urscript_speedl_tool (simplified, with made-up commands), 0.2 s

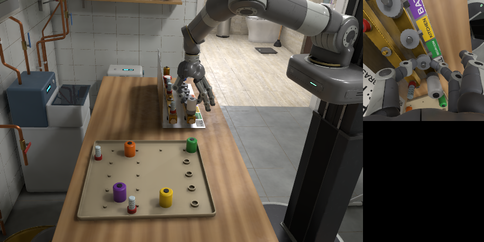R 69 595 1306, 2 100 0, 92 -2 -39, 30, tips 0 -28 175, 30 95 176, 0 26 177, -30 95 176. Base. Camera 677, 3 47 88, 100 -6 0

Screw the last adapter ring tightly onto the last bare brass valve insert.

speedl(in_tool([0.001, -0.004, -0.002, 0.00, 0.00, 0.00]), a=5)
rq_move(227)
set_thumb([0.000, -0.095, 0.038])
set_index([0.000, 0.000, 0.000])
set_middle([0.000, 0.146, 0.065])
set_ring([0.000, 0.000, 0.000])
set_base([0.000, 0.000, 0.00])
